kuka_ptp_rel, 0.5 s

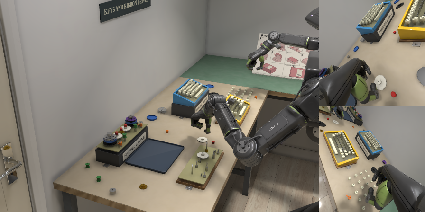R joints 88 97 -87 84 117 -65 -50, 384 -560 995, 1 0 -100, 86 50 1, 10, tips 17 29 106, 17 65 108, 6 43 74, -10 40 66, -21 39 59. L joints 42 28 -48 103 40 -74 17, 504 67 867, -1 1 -100, -82 57 1, 16, tips 17 -25 106, 17 -68 108, 6 -43 74, -10 -40 66, -21 -39 60. Torso joints 425. Base. Camera 87 1541 1687, 36 -84 -41, -92 -40 0

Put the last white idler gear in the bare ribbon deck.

R: PTP_REL {A1 -0.01, A2 0.03, A3 -0.02, A4 -0.14, A5 0.10, A6 -0.05, A7 -0.18}
R: GRIP(10.3)
L: PTP_REL {A1 -0.79, A2 -0.47, A3 -0.52, A4 -1.27, A5 -0.92, A6 1.51, A7 -0.37}
L: GRIP(15.7)
